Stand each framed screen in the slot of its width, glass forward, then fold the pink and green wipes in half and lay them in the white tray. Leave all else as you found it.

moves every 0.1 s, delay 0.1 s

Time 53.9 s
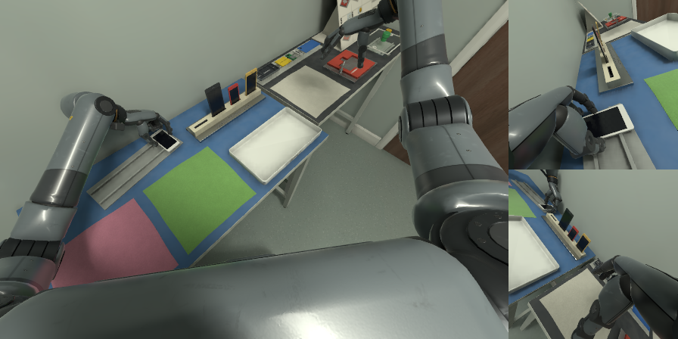C559 R569588404500600500410500543096t517487622i529606623m506607625r482607621e582566313 L419628360518598489452499412027t516482624i526421625m506455564r486458556e394596257

L500501500t499500500i500501500
Lt500501500i500499500
Lt500502500i500499500
Lt500502500i500498500
Lt500503500i500497500
Lt501507500i501495500m500501504r500501504
Li500497500m500500506r500502506
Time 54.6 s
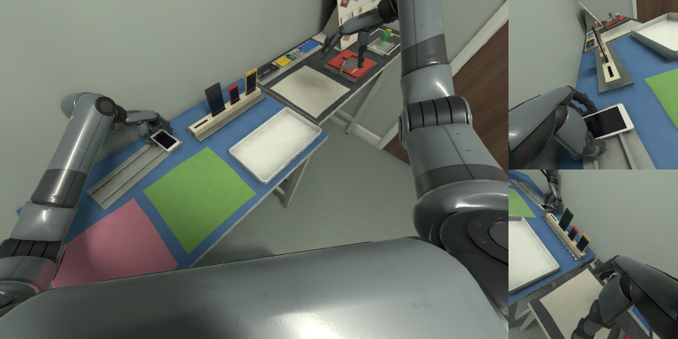C559 R569588404500600500410500543096t517487622i529606623m506607625r482607621e582566313 L419629360518598489452499412032t516485624i527418625m506455564r486458556e394596257

Li500501500m500500506r500502507
Li500502500m500500506r500501506
Lm500501505r500500504
Lm500501504r500500503
L500498500
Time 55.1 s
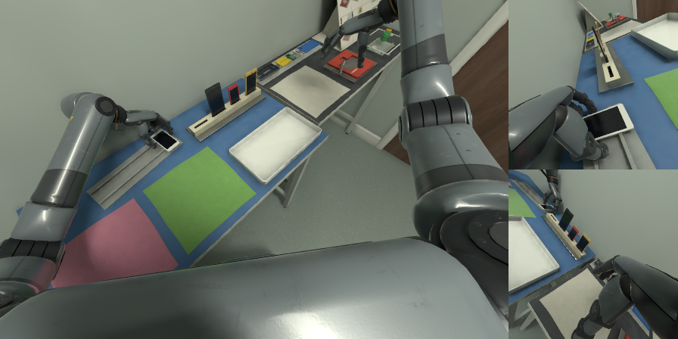C559 R569588404500600500410500543096t517487622i529606623m506607625r482607621e582566313 L419629360518598489452499412038t516491624i527416625m506456572r487460565e394596257

L500494500
L500490500
L500487499
L500489499
L500495500
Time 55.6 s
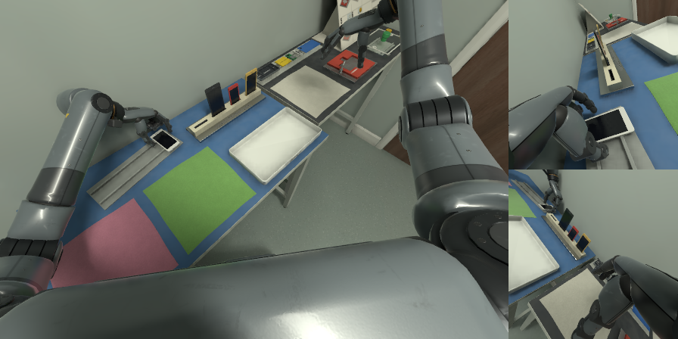C559 R569588404500600500410500543096t517487622i529606623m506607625r482607621e582566313 L419625359518598489453499412038t516491624i527416625m506457574r487460567e393595257

hold
hold
hold
L500504501500501500500
L501508502500503499500
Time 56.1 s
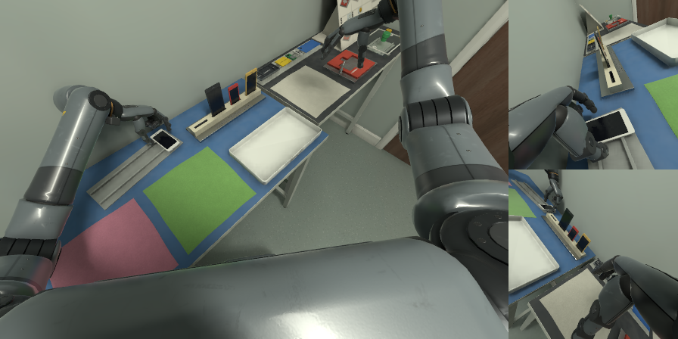C559 R569588404500600500410500543096t517487622i529606623m506607625r482607621e582566313 L419624360518598489452499412038t516491624i527416625m506457574r487460567e393595257

L501509501
L500509500
L500509499
L500507500
L500504500
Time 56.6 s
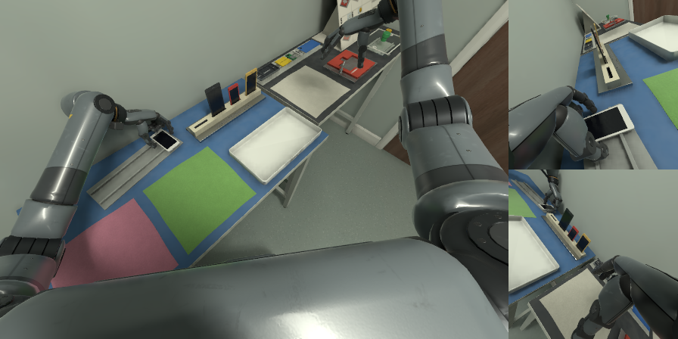C559 R569588404500600500410500543096t517487622i529606623m506607625r482607621e582566313 L419629360518598488450499413038t516491624i527416625m506457574r487460567e394596258

L500502500
Lt500499500
hold
Lt500498500i500503500
L500500500t500496500i500505500
L500499500i500505500
L500498500501500500500i500505500
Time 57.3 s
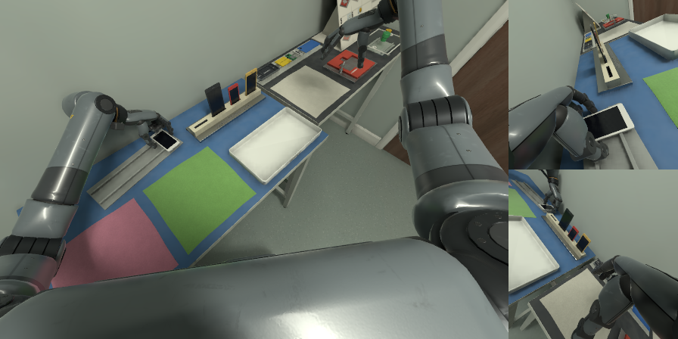C559 R569588404500600500410500543096t517487622i529606623m506607625r482607621e582566313 L419629360518598488450498413035t517490624i527420625m506457574r487460567e394596258

Lt500497500i500505500
Lt500497500i500505500
Lt500501500i500501500
Lt500495499i499505499r500500499
Lt501488499i499511498m500500497r500500497
Lt501484498i499515497
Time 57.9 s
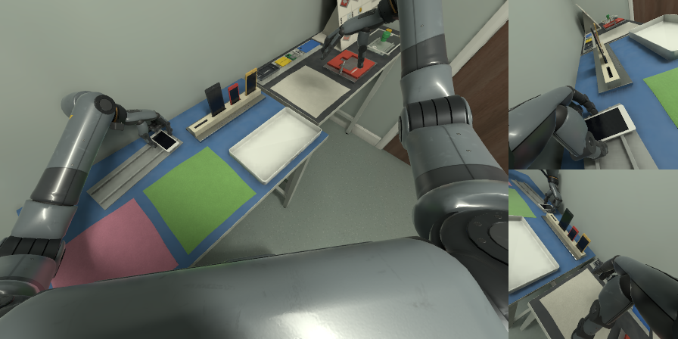C559 R569588404500600500410500543096t517487622i529606623m506607625r482607621e582566313 L419629360518598489450499413031t517488624i526424625m506457574r487460567e394596257

L500499500m500500497r500500497
L500491500t502483498i499516497m500500497r500500497
L500483500m500500497r500500497
L500479500m500500497r500500497
L500481500m500500497r500500497
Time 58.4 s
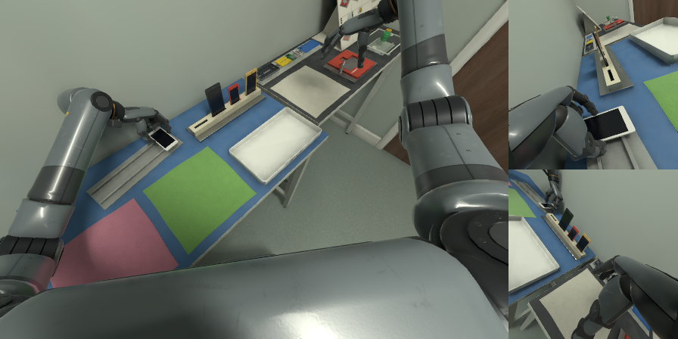C559 R569588404500600500410500543096t517487622i529606623m506607625r482607621e582566313 L419625360518598489450499413029t515486623i526425625m506456570r487460562e394595258

L500488500
Lt504483498m500500497r500499498
hold
hold
L513494501507501508500m500499498r500499499
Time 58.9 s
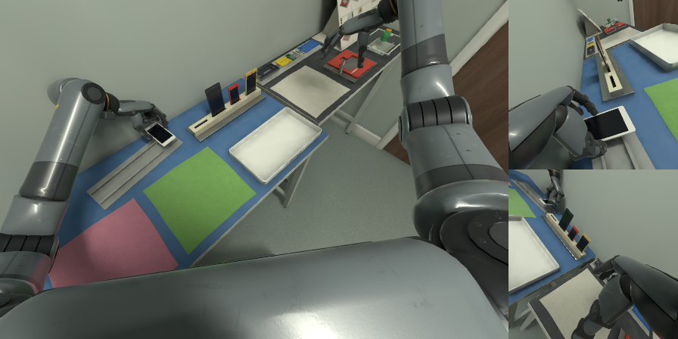C559 R569588404500600500410500543096t517487622i529606623m506607625r482607621e582566313 L419620360518598489450499413029t516486623i526425625m506456565r487459558e393594259

L527488501515502517500
L534486500519502521500
L534486500520502521500
L533487501519502521500
L533488502519502521500
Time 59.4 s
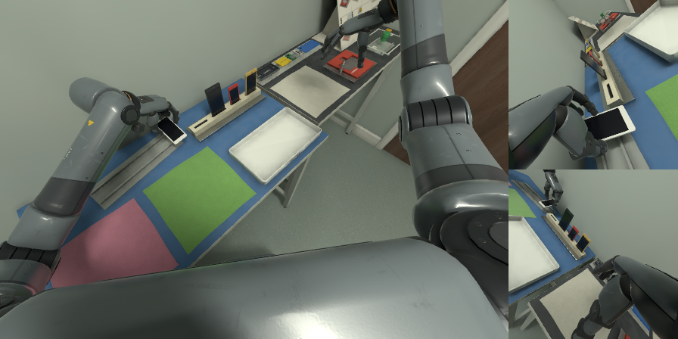C559 R569588404500600500410500543096t517487622i529606623m506607625r482607621e582566313 L430614361490598514447507415029t516486623i526425625m506455563r487458557e393596255

L533489502520502521500
L533488501520502522500
L533488501519502522500
L532489502519502521500
L530491503520502521500
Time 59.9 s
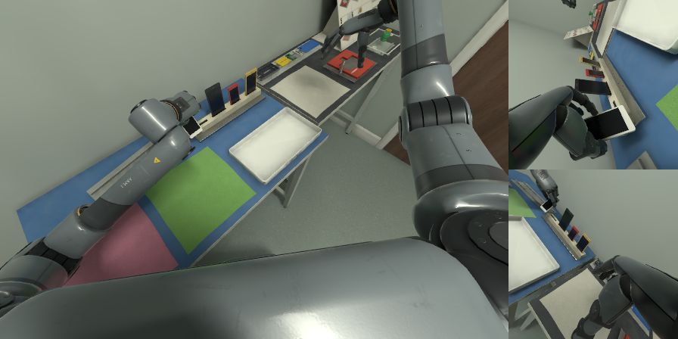C559 R569588404500600500410500543096t517487622i529606623m506607625r482607621e582566313 L447607363455575548440514421029t517486623i526425625m506455563r487458557e399601257

L526492505520502521500
L512497511517502519500
L497504517514502516500
L489511516509501511500
L489514511505501506500
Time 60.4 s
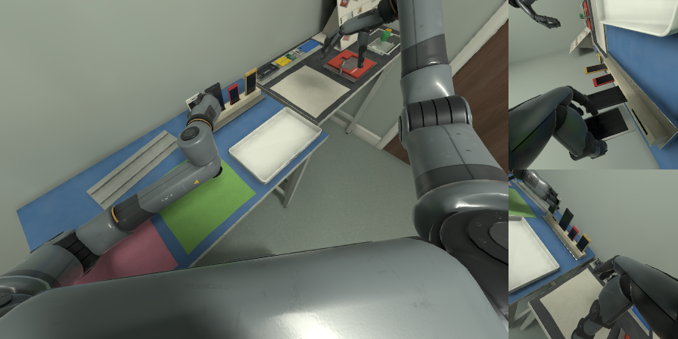C559 R569588404500600500410500543096t517487622i529606623m506607625r482607621e582566313 L456603369436536568432517428029t517486623i526425625m506455563r487458557e404603260

L494510505
hold
L500500500
hold
hold
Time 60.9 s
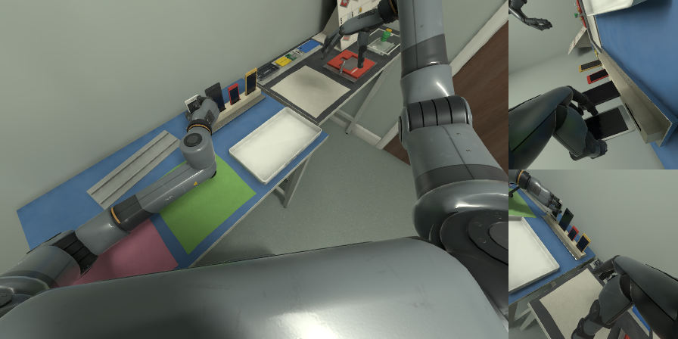C559 R569588404500600500410500543096t517487622i529606623m506607625r482607621e582566313 L453607372435529570431516430029t517486623i526425625m506455563r487458557e404603260

L499501501
L498503502500499500500
L499505501
L500507500
L500509500
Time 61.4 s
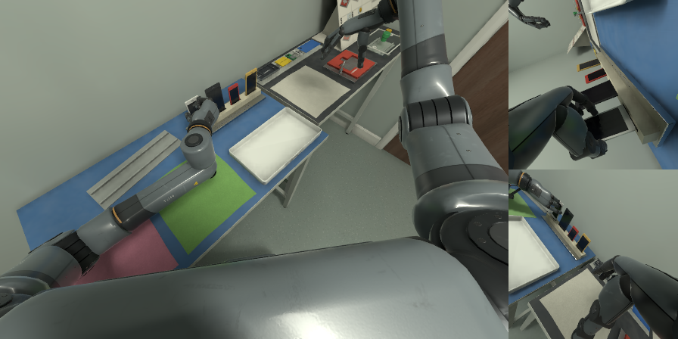C559 R569588404500600500410500543096t517487622i529606623m506607625r482607621e582566313 L453609372435529570432517429029t517486623i526425625m506455563r487458557e404603260

L500510499
L500511499
L500510500
L500506500
hold
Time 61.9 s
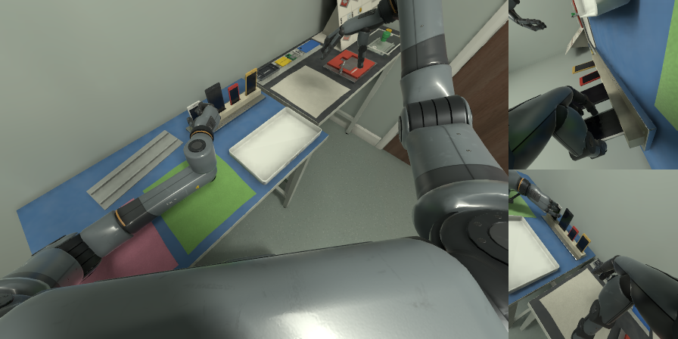C559 R569588404500600500410500543096t517487622i529606623m506607625r482607621e582566313 L453614372435529570432517429029t516486623i526425625m506455563r487458557e405605259

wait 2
Lt502492500i499508499
Lt499500500i500501500
Lt500501500i500499500
Lt500501500i500498500
Lt500502500i500498500
Lt500503500i500498500
Lt501504500i501494500m500501504r500501503
Lt501502500m500501507r500501505
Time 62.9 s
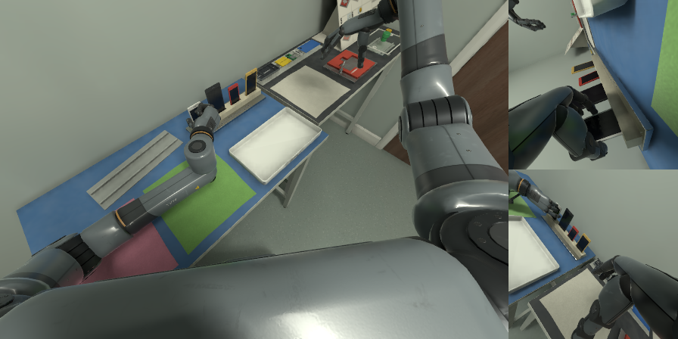C559 R569588404500600500410500543096t517487622i529606623m506607625r482607621e582566313 L453614372435529570432516429034t516489624i526422625m506455563r487458557e405605258

Lt501500500i500496500m500501509r500501505
Li500499500m500500506r500501506
L503498497m500500504
L508496492r500500503
L514494485m500500502r500500502
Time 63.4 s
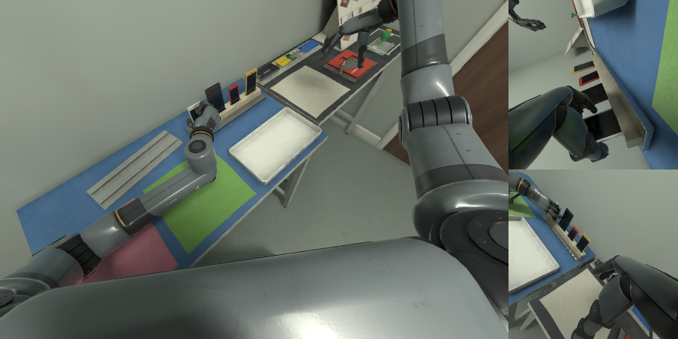C559 R569588404500600500410500543096t517487622i529606623m506607625r482607621e582566313 L453614372435529570432517429037t517491624i527417625m506457573r487460565e405605258

L520492480
L522491478e506505498
L522491477
L517492483
L508496492
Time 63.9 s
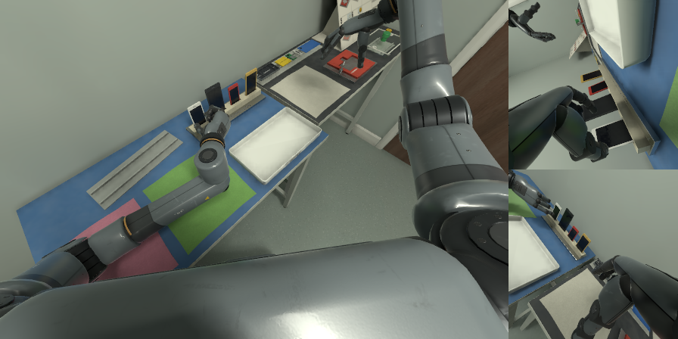C559 R569588404500600500410500543096t517487622i529606623m506607625r482607621e582566313 L463610361435529570431517429037t517491624i527417625m506457575r487460567e408607256

hold
hold
R500499500
R500495500e500495500 L500495500e500494500
R500487500e500487500 L500486500e500486500
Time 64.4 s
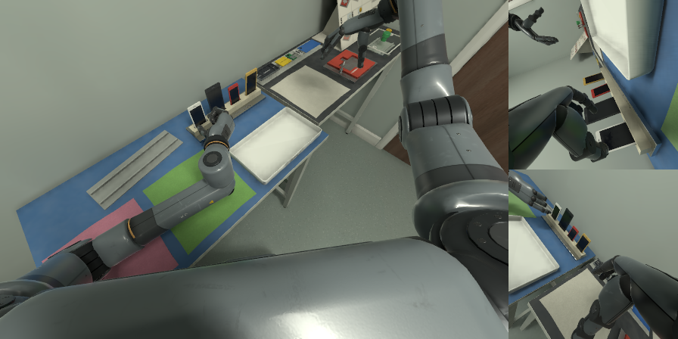C559 R569587404500600500410500543096t517487622i529606623m506607625r482607621e582566313 L465609359435529570432516429037t517491624i527417625m506457575r487460567e409608256

R500479499e500480500 L500479499e500480500
R500476499e500478500 L500477499e500478500
R500478500e500478500 L500478500e500478500
R500484500e500482500 L500483500e500481500
R500492500 L500492500e500490500
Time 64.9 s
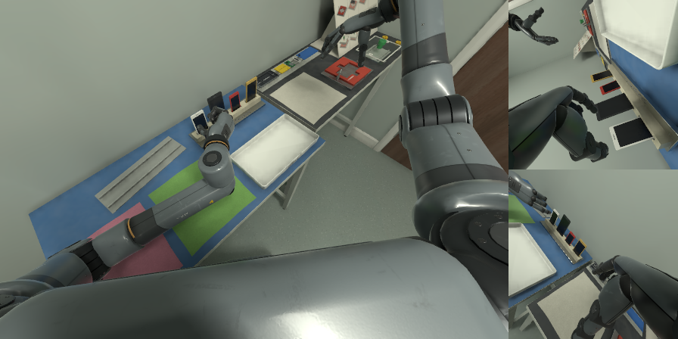C559 R569587404500600500410500543096t517487622i529606623m506607625r482607621e582565314 L465608359435529570432516429037t517491624i527417625m506457575r487460567e409608256

hold
hold
hold
hold
hold
B499500504
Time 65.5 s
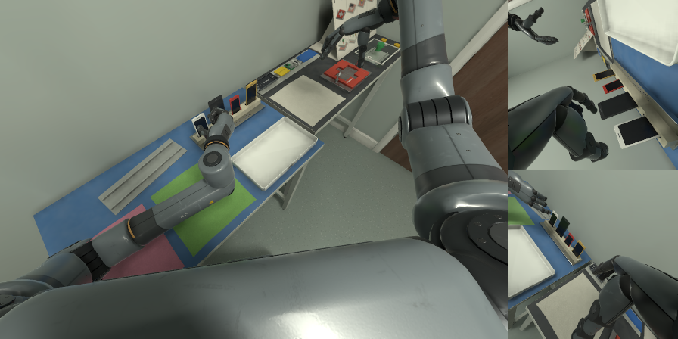C559 R569588404500600500410500543096t517487622i529606623m506607625r482607621e582566313 L465609359435529570432516429037t517491624i527417625m506457575r487460567e409608256

B496500513
B493500527
R498499499 B490500539
R496498499 L498499499 B488499549
R497499500 L498500499 B485499558
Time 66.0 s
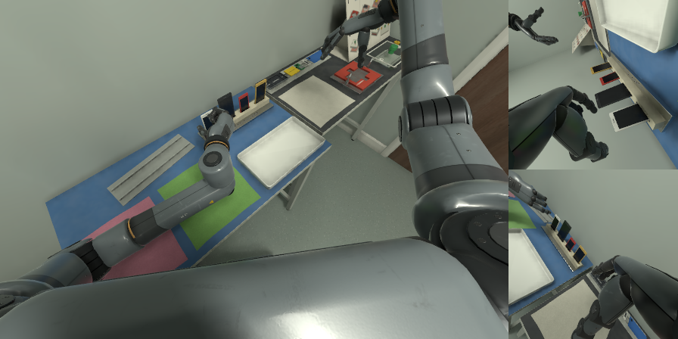C559 R569588404500600500410500543096t517487622i529606623m506607625r482607621e582566313 L465609359434529570432516429037t517491624i527417625m506457575r487460567e409608256

B483499565
L499499499 B481499570
R499499499 B480499575
B479498578
B479498579
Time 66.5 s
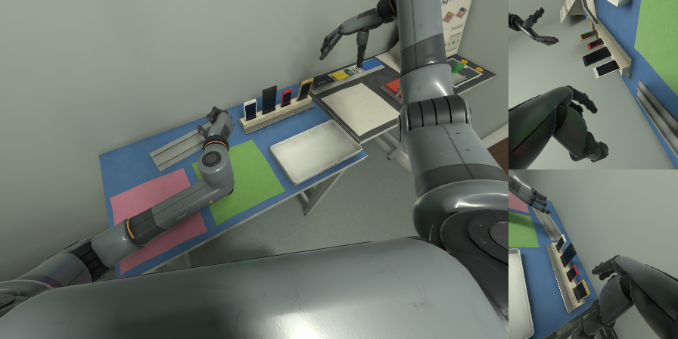C559 R568588404500600500410500543096t517487622i529606623m506607625r482607621e582566313 L465608359435529570432516429037t517491624i527417625m506457575r487460567e409608256

B480498577
B481498573
B482499569
B483499562
B485499554
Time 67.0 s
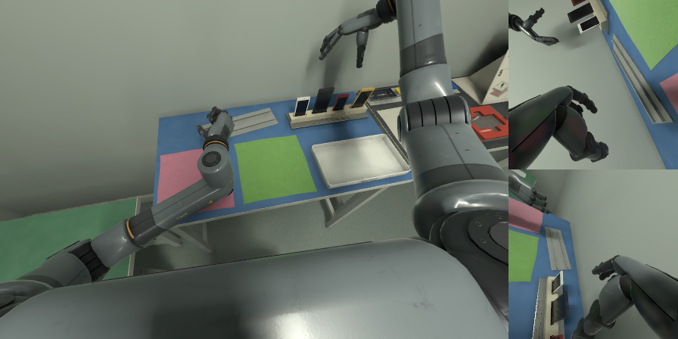C559 R568588404500600500410500543096t517487622i529606623m506607625r482607621e582566314 L465608359435529570432517429037t517491624i527417625m506457575r487460567e409608256

R501499500 L501500500 B487499546
R502500500 B490499535
B494499524
R502501500 L502500501 B497500512
R503501500 B498500500
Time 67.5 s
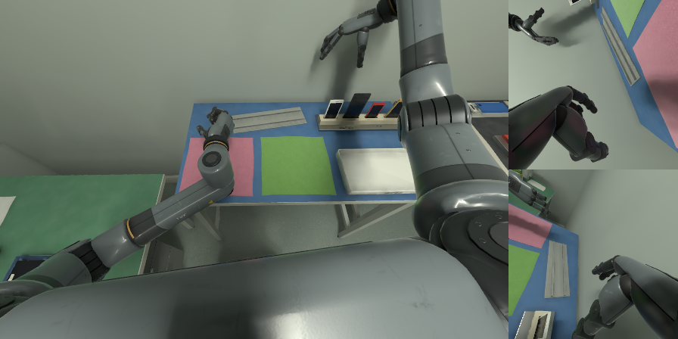C559 R569587404500600500410500543096t517487622i529606623m506607625r482607621e582566314 L465608359435529570432517429037t517491624i527417625m506457575r487460567e409608256

B496500486
B491500470
R502498498 L502499498 B486500455
R503498497 L503498498 B482501442
L503498498 B480501433
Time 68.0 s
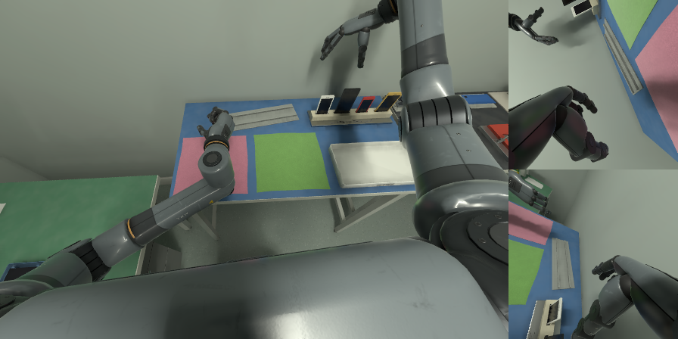C559 R569588403500600500410500543096t517487622i529606623m506607625r482607621e583565313 L466609359435530570432516429037t517491624i527417625m506457575r487460567e410608256

R502500499 B478501428
B477501427
B477501428
B479501432
L500500500 B482501441
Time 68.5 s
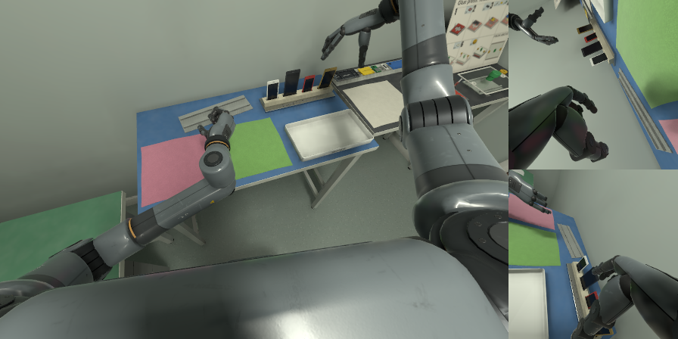C559 R570588404500600500410500543096t517487622i529606623m506607625r482607621e582566313 L466608359435529570432516429037t517491624i527417625m506457575r487460567e410608256

B485501452
R498500501 L498501501 B489500467
R497500501 B494500483
R496500501 L497500500
hold
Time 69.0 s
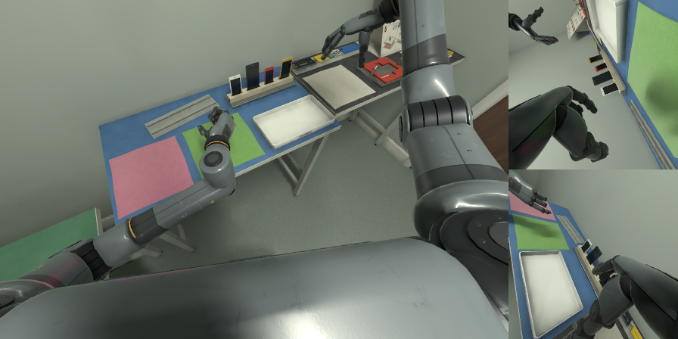C559 R569587404499600500410499543096t517487622i529606623m506607625r482607621e582566314 L465608360434529570432516429037t517491624i527417625m506457575r487460567e409608257

hold
R500500500 L500500500
hold
hold
hold
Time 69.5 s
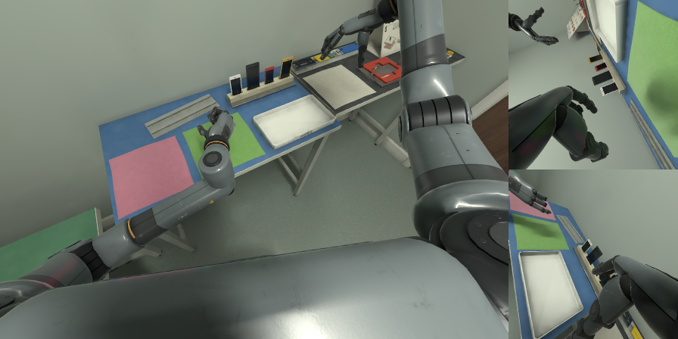C559 R569588404500600500410500543096t517487622i529606623m506607625r482607621e582566313 L465608359435529570432516429037t517491624i527417625m506457575r487460567e409608256

hold
hold
hold
Li500499500m500500501
Lt500505501i501493501m500499512r500501505
Lt500513501i501485501m500488532r500499524
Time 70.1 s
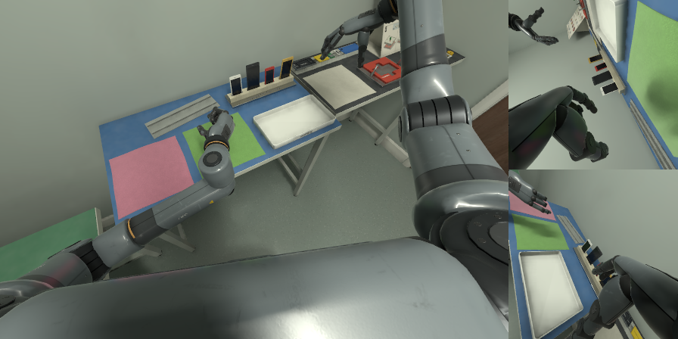C559 R569588404500600500410500543096t517487622i529606623m506607625r482607621e582566313 L465608359435529570432516429037t517491624i527416625m506457576r487460567e409608256

Lt500519499i502483500m500460546r499473549
Lt500517497i501485497m500440536r496446549
Lm500448517r495436528
Lm500475502r496456506
Lm500490499r498483498
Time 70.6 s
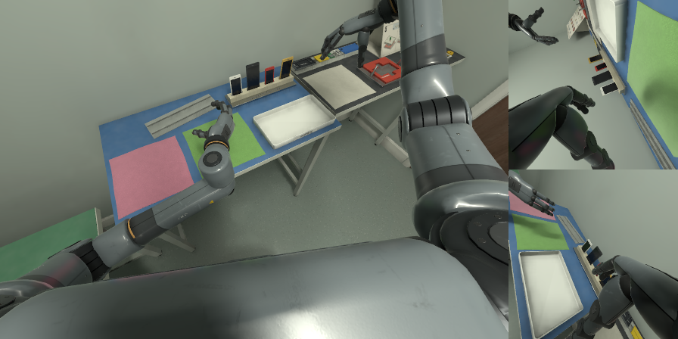C559 R569588404500600500410500543096t517487622i529606623m506607625r482607621e582566313 L465609359435529570432516429096t516512622i529398625m506398625r483405623e409608256

Lr499493499
hold
hold
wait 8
R498501499m500499500 L499500500500499499500t501497501i500499500m500501500r500501500
R486507495500503500500t500505502i499494501m500494500r501494500 L496503500498493491500t500487502i500504500m500507500r501507500
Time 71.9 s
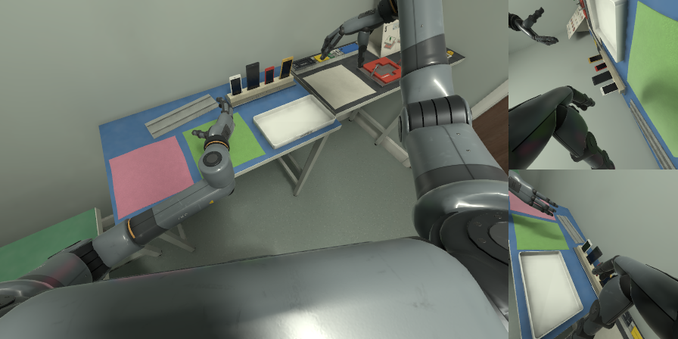C559 R569588404500600500410500543096t517487622i529606623m506607625r482607621e582566313 L465608359435529570432516429096t516513622i529398625m506393624r482393621e409608256

R472514491500506500500t500511502i499489501m500488500r501488500 L493507500496488483500t500482502i499510500m500512500r501512500
R461520487500509500500i499489501m500488500r501488500 L492508500495485479500t500485501i499512500m500512500r501511500
R453523485500511500500t500511500i499488500m500488500r501489500 L491508500494484478500t500489500i499510500m500512500r501511500
R449526484500511500500t500510500i499488500m500488500r501488500 L490508500494484478500t500490500i499511500m500512500r501511500
R449526484500511500500t500510500i499489500m500488500r501488500 L490508500494484479500t500493500i499510500m500512500r501511500
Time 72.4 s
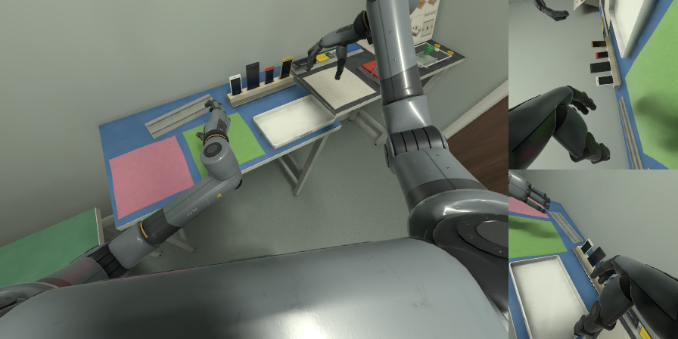C559 R553596398500600500416500554078t517499624i528593625m506593625r483594621e581581307 L462613359434554552455528415069t517494624i528410625m506407624r483406621e418613254

R449526483499511500500t500511500i500496500m500495500r501490500 L490508500495484479500t500494500i500501500m500501500r501506500
R450526483500511500500t500504500i500495500m500495500r500495500 L490508500495484479500t501483498i500505500m500502500r500505500
R450526484500511500500t500503500m500497500 L489509500495484479500t500499500i500502500m500504500e514502502
R449526484500511500500t500503500 L489509500495484479500t501492499i499509499r500503500e504499507
R449526483500511500500t500508500i500497500m500498500 L488508500495484479500t500508501i500501500r500502500e501498507
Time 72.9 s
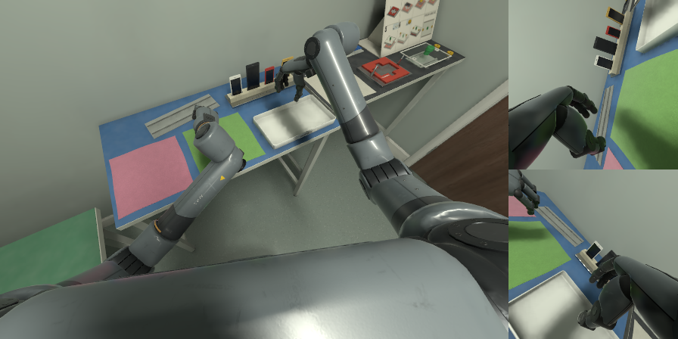C559 R525610389500600500430500571055t517510624i527581625m506582625r484581621e572597298 L457619358451583527495528404044t517479623i527419625m506416624r484418621e429616254

R449526483500511500500t500501500i500499500m500499500 L488509500494484478500t500505500m500501500e500498506
R449526483500511500500t500503500i500498500m500498500 L488509499494484478500e500498505
R451526484500511500500t500498500i500501500m500500499 L488509499495485479500e498499504
R456528486500510500500m500501500e481509492 L489514500496485480500e497499501
R465529488500508500500m500501500e490504495 L490520500496487483500e493499499
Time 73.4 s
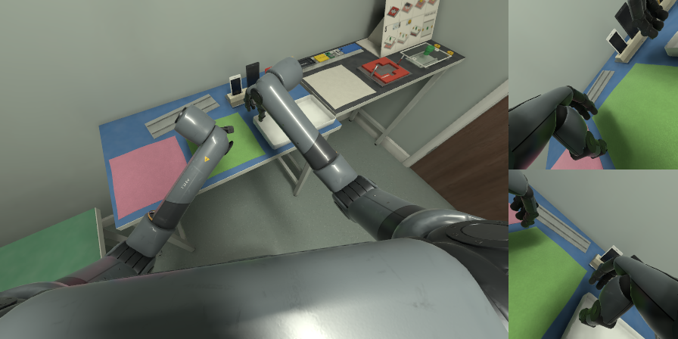C559 R497623380500600500447500585048t517515624i526579625m506579624r484581621e559606292 L452624357484599507532511406049t517486623i526421625m506420625r484419621e429615257

R481529493e496504494 L494524500497492490500e493500495
R494526498e499504494 L498523499
R500515500 L500515499
R500505499 L501505500500500500500
L500500500
